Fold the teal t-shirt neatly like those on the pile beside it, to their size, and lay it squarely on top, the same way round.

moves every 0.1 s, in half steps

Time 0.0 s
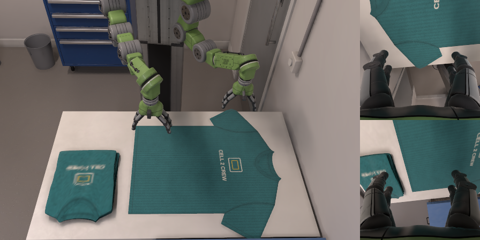C549 R477764470500600500599500489126t518426647i518574647m482574647r482426647e452723540 L578787524500600500401500511126t518574647i518426647m482426647r482574647e537751584

R497498503 L497498503
E505490
E517465
E532431
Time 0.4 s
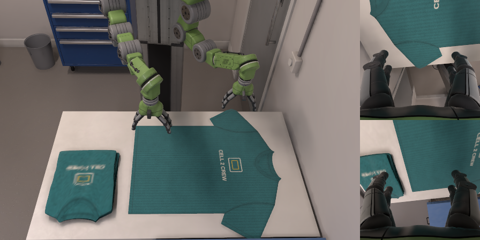C549 R477764470500600500599500489126t518426647i518574647m482574647r482426647e452723540 L578787525500600500401500511126t518574647i518426647m482426647r482574647e537751584

E547400
E554384
E552388
E541412
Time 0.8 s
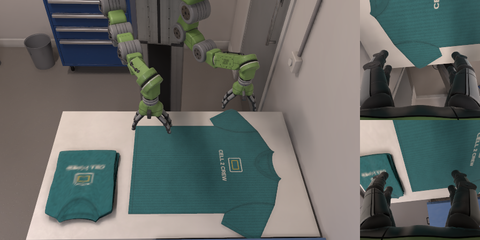C549 R477764470500600500599500489126t518426647i518574647m482574647r482426647e452723540 L578787525500600500401500511126t518574647i518426647m482426647r482574647e537751584

hold
hold
hold
hold
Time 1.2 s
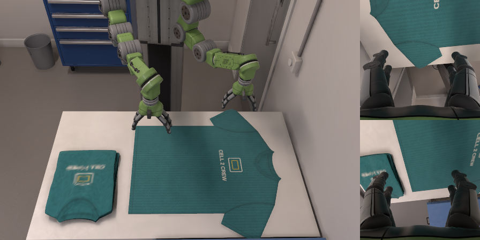C549 R477764470500600500599500489126t518426647i518574647m482574647r482426647e452723540 L578787525500600500401500511126t518574647i518426647m482426647r482574647e537751584

hold
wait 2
R494500506500498500500 L497498499500502500500
R488500508500496500500t500501500i500499500m500499500r500501500 L495498496500504500500t500499500i500501500m500501500r500499500
R480502506500492500500t500505501i500493502m500493502r500507502 L490498492500508500500t500495502i500507503m500507503r500493503
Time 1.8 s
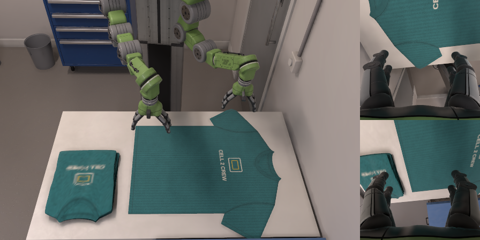C549 R476764471500600500600500491126t518427647i518573647m482573647r482427647e451723541 L578787524500600501401499513126t518573647i518427647m482427647r482573647e537751584

R471502507500488500500t500502500i500498500m500498500r500502500 L486496490499512498500t500498500i500502500m500502500r500498500
R462506511500484500500t500505501i500493502m500493502r500507502 L482496483499516498500t500495501i500507502m500507502r500493502
R454508514500480500500t500512503i500482504m500482504r500518504 L479496478500522500500t500488503i500519504m500519504r500481504
R445510515500474500500t500501500i500499500m500499500r500501500 L474496472500526500500t500499499i500500499m500500499r500500499
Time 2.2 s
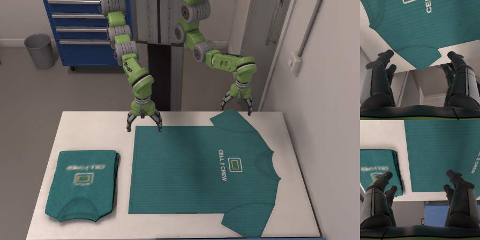C549 R469766472500600500600500502113t518434648i518564649m482564649r482436649e447726543 L575787520500600501403500524114t518566649i518436649m482436649r482564649e537751582

R436512516500470500500t500508502i500488502m500488502r500512502 L470496469498530501500t500494501i500510502m500510502r500490502
R429514516500468500500t500495497i500509496m500509496r500491496 L468494466498532501500t500505497i500491496m500491496r500509496
R426514518500466500500t500501499i500499499m500499499r500501499 L466494463500534500500t500499499i500500499m500500499r500500499
R426512518501464502500t500516500i500479500m500479500r500521500 L465496461500536500500t500485501i500520501m500520501r500480501
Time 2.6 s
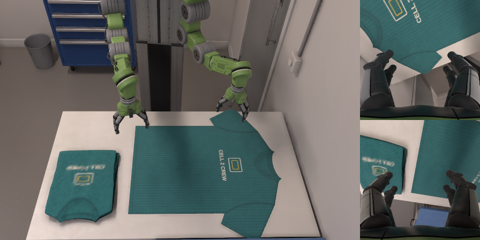C549 R453769475501600499596500528108t518437648i518561649m482561649r482439649e439730547 L567786511500600501413499549111t518564647i518438648m482438648r482562648e536749577

R424514516501464502500t500503499i500501498m500501498r500499498 L465496461497536499500t500496499i500499498m500499498r500501498
R424514516501466502500t500502499i500502499m500502499r500497499 L466496463497534499500i500496497m500496497r500504497
R426514518500466500500t500494498i500510497m500510497r500490497 L466494463498534501500t500497499i500500499m500500499r500501499
R426514518500464500500t500503500i500495500m500495500r500505500 L465494461498536501500t500501500i500498499m500498499r500502499
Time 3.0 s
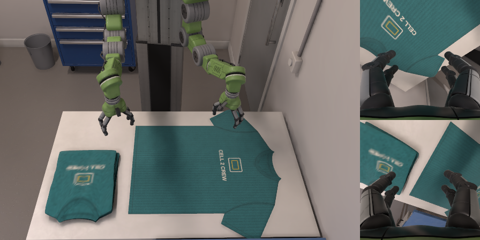C549 R437772478500600499585500552101t518441647i518558648m482558648r482441648e431732552 L560785502500600501428499570098t518557647i518443648m482443648r482558648e535748572

R424514516501464502500t500502500i500502499m500502499r500498499 L465496461500536500500t500494501i500508501m500508501r500492501
R423514517501466502500t500503500i500500499m500500499r500500499 L466496463499534498500t500485500i500521500m500521500r500478500
R426516518501466502500t500502499i500501499m500501499r500499499 L466496463497534499500t500497499i500501499m500501499r500499499
R426516518500466500500i500497499m500497499r500503499 L465494461498536501500t500500499i500500499m500500499r500500499
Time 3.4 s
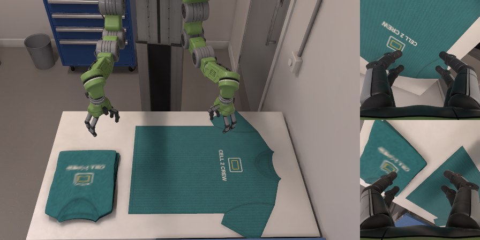C549 R422776481500600500569500573095t518445647i518557647m482557647r482443647e424734556 L553785494500600501449500586082t518550647i518452648m482452648r482548648e534747565

R426514518500466500500t500503501i500494501m500494501r500506501 L468494461498536501500t500506500i500493499m500493499r500507499
R426514518500464500500t500517500i500475500m500475500r500525500 L466496463498536501500t500502500i500502499m500502499r500498499
R424514516501464502500t500503500i500496500m500496500r500504500e469492508 L466496463497534499500t500493500i500514499m500514499r500486499
R424514516501464502500i500501499m500501499r500499499 L468494461497534499500t500495500i500501500m500501500r500499500
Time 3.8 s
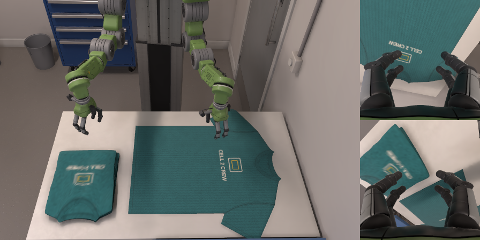C549 R406779484500600500547500588074t518453647i518544647m482544647r482456647e417734559 L546784485500600500472500596076t518549647i518457647m482457647r482543647e532744558

R426514518500466500500t500495499i500505499m500505499r500495499 L468494461498536501500t500487499i500511499m500511499r500489499
R430516517500468500500t500501500 L467498464500534500500t500499500i500496500m500496500r500504500
R435510514500470500500t500507500i500487499m500487499r500513499e472510501 L469496468500530500500t500502500i500498500m500498500r500502500
R444510513501472502500t500518499i500473497m500473497r500527497 L474496472497526499500t500502500i500497500m500497500r500503500
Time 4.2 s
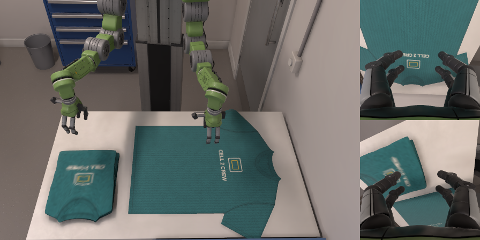C549 R391782487501600500525500597069t518455647i518540646m482540646r482460646e411734561 L540784477500600501496499600075t518546647i518455647m482455647r482545647e530741551

R451508513498476501500t500502500i500498500m500498500r500503500 L479496475498524501500i500499500r500501500
R462504511498482501500i500510501m500510501r500490501 L485496481498520501500
R471504510500486500500t500500501i500508501m500508501r500492501 L487496487498514501500i500501500m500501500r500499500e496488486
R481502508500490500500t500499500i500506500m500506500r500494500e492504496 L490496492497510499500i500501500m500499500r500499500
